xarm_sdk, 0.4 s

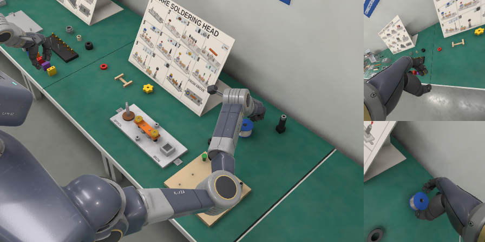R 721 -257 49, 0 0 -100, 100 -8 0, 62, tips 15 8 124, 24 85 125, 6 85 125, -10 40 66, -22 39 59. L 478 399 193, 0 0 -100, -97 -26 0, 33, tips 15 -23 125, 23 -70 125, 7 -70 126, -10 -40 66, -21 -39 60. Base. Camera -175 -587 1097, 56 37 -74, 54 -84 0
right.set_servo_cartesian([721.3, -256.8, 49.4, -179.9, 0.2, 85.2])
right.set_gripper_position(549)
right.move_thumb(15.1, 8.2, 124.1)
right.move_index(24.2, 85.2, 125.5)
right.move_middle(6.0, 85.2, 125.3)
right.move_ring(-9.9, 40.3, 66.0)
right.move_little(-21.7, 39.0, 59.4)
left.set_servo_cartesian([477.5, 399.2, 193.0, 179.9, 0.0, -74.9])
left.set_gripper_position(290)
left.move_thumb(14.6, -22.6, 124.8)
left.move_index(23.1, -70.2, 125.4)
left.move_middle(6.5, -70.4, 125.6)
left.move_ring(-9.9, -40.0, 66.1)
left.move_little(-21.3, -39.0, 59.6)
base.move(0.0, 0.0, 0.0)

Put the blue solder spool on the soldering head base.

right.set_servo_cartesian([721.4, -257.9, 32.5, -180.0, 0.2, 85.2])
right.move_thumb(15.1, 9.2, 124.1)
right.move_index(24.1, 85.3, 125.5)
right.move_middle(5.9, 85.3, 125.3)
right.move_ring(-9.9, 40.4, 65.7)
right.move_little(-21.5, 39.0, 59.4)
left.set_servo_cartesian([477.7, 398.9, 193.0, 179.9, 0.0, -74.9])
left.set_gripper_position(288)
left.move_thumb(14.8, -23.2, 124.1)
left.move_index(23.2, -70.2, 125.5)
left.move_middle(6.6, -70.3, 125.7)
left.move_ring(-9.9, -40.0, 65.8)
left.move_little(-21.0, -38.9, 59.7)
base.move(0.1, 0.1, 0.0)
